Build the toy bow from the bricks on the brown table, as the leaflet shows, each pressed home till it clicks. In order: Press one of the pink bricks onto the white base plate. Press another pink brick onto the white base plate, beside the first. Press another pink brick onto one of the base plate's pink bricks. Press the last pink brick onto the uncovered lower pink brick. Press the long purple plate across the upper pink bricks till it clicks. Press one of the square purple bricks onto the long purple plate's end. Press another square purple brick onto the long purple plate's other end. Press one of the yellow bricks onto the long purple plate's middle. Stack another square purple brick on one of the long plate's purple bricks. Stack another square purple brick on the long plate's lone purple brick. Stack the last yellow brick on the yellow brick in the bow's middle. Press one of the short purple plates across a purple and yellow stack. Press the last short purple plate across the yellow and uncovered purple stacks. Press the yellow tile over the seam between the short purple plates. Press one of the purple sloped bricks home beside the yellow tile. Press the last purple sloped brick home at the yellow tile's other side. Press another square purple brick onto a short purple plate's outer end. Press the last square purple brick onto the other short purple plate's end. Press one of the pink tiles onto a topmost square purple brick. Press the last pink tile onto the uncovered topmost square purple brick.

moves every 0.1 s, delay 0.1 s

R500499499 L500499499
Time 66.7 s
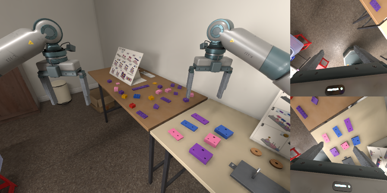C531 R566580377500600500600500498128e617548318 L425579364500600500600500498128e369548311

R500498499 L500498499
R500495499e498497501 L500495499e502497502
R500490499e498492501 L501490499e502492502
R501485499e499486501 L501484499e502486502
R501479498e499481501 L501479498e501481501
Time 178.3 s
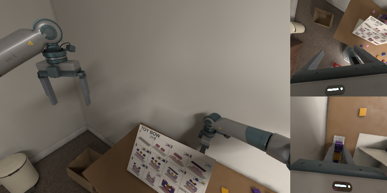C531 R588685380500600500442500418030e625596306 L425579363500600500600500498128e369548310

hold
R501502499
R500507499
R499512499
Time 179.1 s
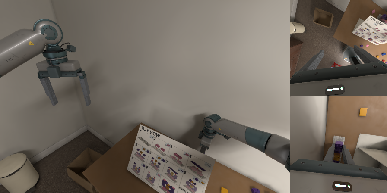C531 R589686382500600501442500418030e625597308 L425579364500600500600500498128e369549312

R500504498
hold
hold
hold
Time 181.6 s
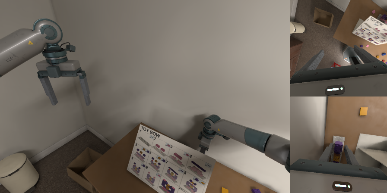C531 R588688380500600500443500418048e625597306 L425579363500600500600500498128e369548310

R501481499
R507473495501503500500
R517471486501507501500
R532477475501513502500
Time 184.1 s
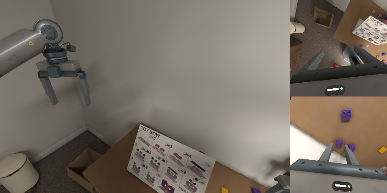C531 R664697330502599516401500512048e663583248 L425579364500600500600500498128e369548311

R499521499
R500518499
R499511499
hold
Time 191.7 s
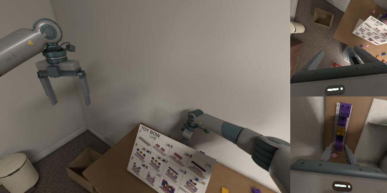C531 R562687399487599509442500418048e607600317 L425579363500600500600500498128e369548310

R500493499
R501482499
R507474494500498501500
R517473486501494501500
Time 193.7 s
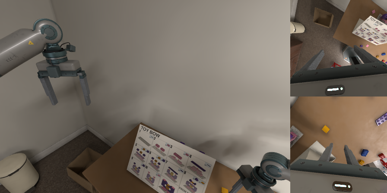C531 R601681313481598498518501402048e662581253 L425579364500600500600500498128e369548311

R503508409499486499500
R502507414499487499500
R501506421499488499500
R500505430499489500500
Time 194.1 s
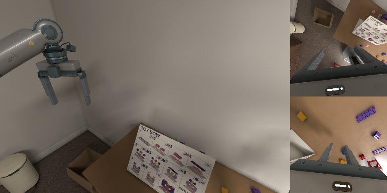C531 R603684283483598495534501406048e666572236 L425579364500600500600500498128e369548311

R499504442500491500500
R499503457500493500500
R500502472
R500501485
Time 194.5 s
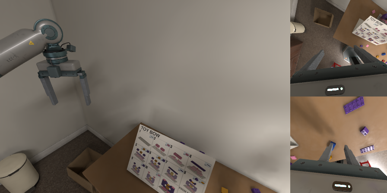C531 R603686262484599493544501410048e667566228 L425579364500600500600500498128e369548311

hold
hold
R499499498
hold
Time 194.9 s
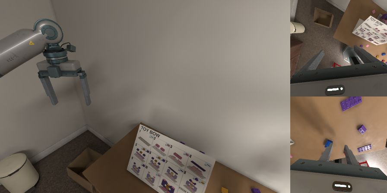C531 R603686259485599492545500411048e667565227 L425579364500600500600500498128e369548311

B501501499
B504505494
B510512485
B517521474
B525530464
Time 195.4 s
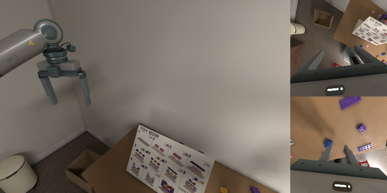C531 R602687259484598492545500411048e666565229 L424579364500600500600500498128e368549312

B531537454
B536543447
B540547441
B543549438
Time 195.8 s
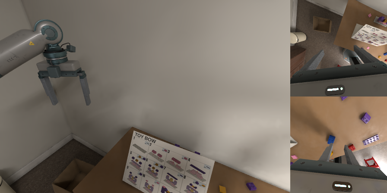C531 R602686259485598492545500411048e667565228 L424579365500600500600500498128e369549312

B544550436
B543550436
B541548439
B538544444
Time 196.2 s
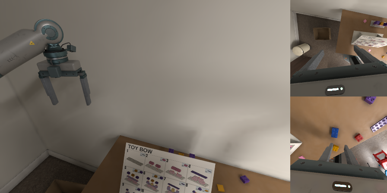C531 R603686259485599492545500411048e667565227 L425579364500600500600500498128e369549311

B534539451
B528533458
B521525468
B514516479
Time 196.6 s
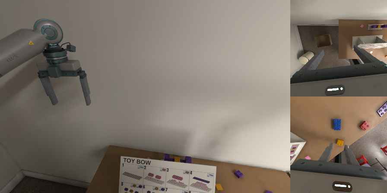C531 R603686258485599492545500411048e668565227 L425580364500600500600500498128e370548310

B506508490
hold
hold
hold
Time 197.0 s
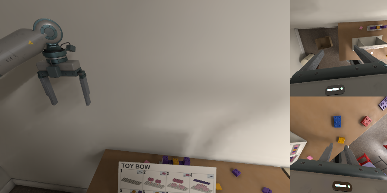C531 R603686258485599492545500411048e667565226 L425579363500600500600500498128e369548310

hold
hold
hold
hold
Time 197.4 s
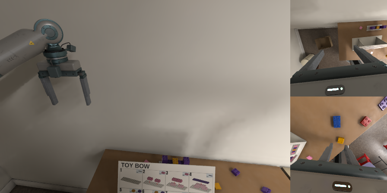C531 R603686259485598492545500411048e667565227 L425579364500600500600500498128e369548311

hold
hold
hold
hold
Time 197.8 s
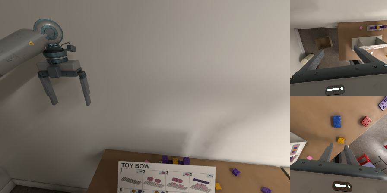C531 R603686259485599492545500411048e667565227 L425579364500600500600500498128e369548311

R499507499501500497500
R499514498503500494500
R498522497505500491500
R498524497506500490500
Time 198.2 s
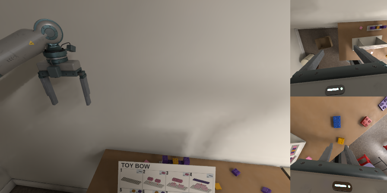C531 R603688258487599493545500411048e667567229 L425579364500600500600500498128e369548311

R498522498505500490500
R498517499504500492500
R499510499
R499504499502500497500
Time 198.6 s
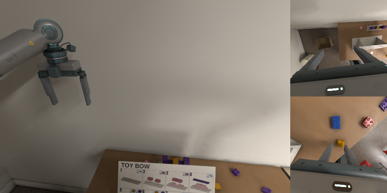C531 R602696258498600498545500411048e666576234 L425579364500600500600500498128e369548311

hold
hold
hold
hold
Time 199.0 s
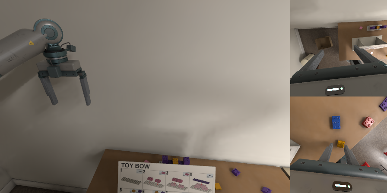C531 R602697258500600500545500411048e665578234 L425579364500600500600500498128e369548311

hold
R504503496500504500500
R508508494500507500500
R508513493
R505517496
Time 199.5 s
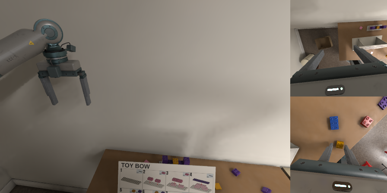C531 R604699257500600500541500409048e666578234 L425579364500600500600500498128e369548311

R501516498
R500514499
hold
hold
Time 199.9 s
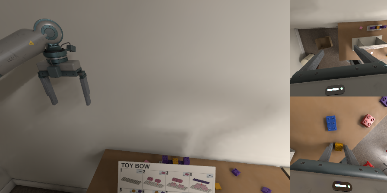C531 R605704256500600500540500408048e665581235 L425579364500600500600500498128e369548311

hold
hold
R499500499500500500460
R499500500500500500460
R499500500500500500460
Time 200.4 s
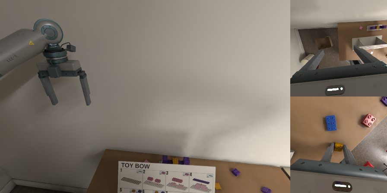C531 R605705256500600500540500408031e665581235 L425579364500600500600500498128e369548311

hold
R500492499
R500480499
R499468506
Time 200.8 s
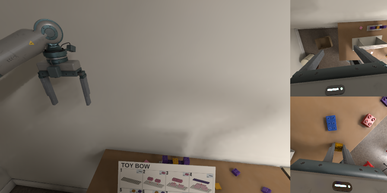C531 R604704256500600500540500408030e665581235 L425579364500600500600500498128e369548311

R498462518500501501500
R495462534
R494463550499502502500
R492464562499502502500
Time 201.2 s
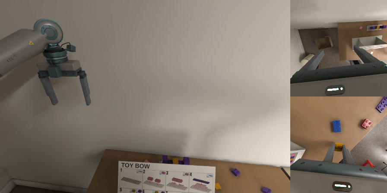C531 R604692264499600500539500408030e666575233 L425579364500600500600500498128e369548311

R490464572499503502500
R487465579500504502500
R484466584500504502500e489520549
R481468588500505502500e486521557
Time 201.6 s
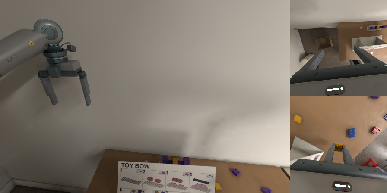C531 R601681287497600499536500407030e665577240 L425579364500600500600500498128e369548311

R479469591500505501500e481521565
R476472591500506501500
R474475591500506501500
R469478588500507501500
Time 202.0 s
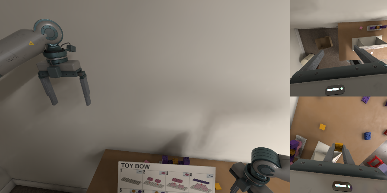C531 R594671317495600498530499405030e660584260 L425579364500600500600500498128e369549311

R465482585501508501500
R460488578501510500500
R455495571501511499500e452513566
R449502563501511498500
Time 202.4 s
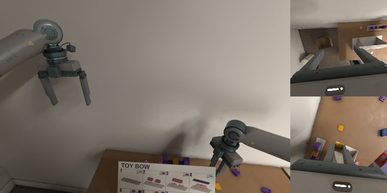C531 R583666345493600497520499402030e648590282 L425579364500600500600500498128e369548310

R445510555502512497500
R443518545502512497500
R443525536502513497500
R447529529502512497500
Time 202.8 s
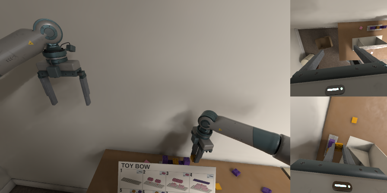C531 R565669363496600498507498400031e631595302 L425579363500600500600500498128e369548310

R452532522502511497500
R462531516501509497500
R473527509501507498500
R483521505501505499500
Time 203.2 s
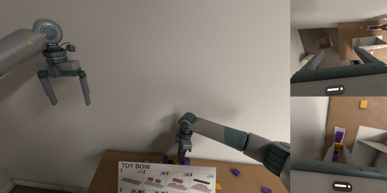C531 R550679371499600499495499400030e614601312 L425579363500600500600500498128e369548310

R492516502
R497511500
hold
hold
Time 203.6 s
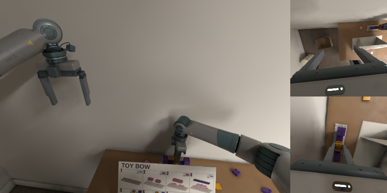C531 R547685372500600500492500400030e608605314 L425579363500600500600500498128e369548310

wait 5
R501499498
R501500498
R501501498
R500502499
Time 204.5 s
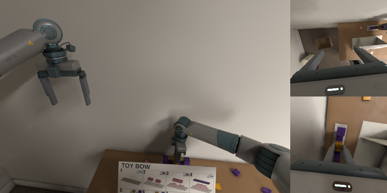C531 R547685372500600500491500400030e609605314 L425579363500600500600500498128e369548310

R500507499
R500511499
R501510499
hold
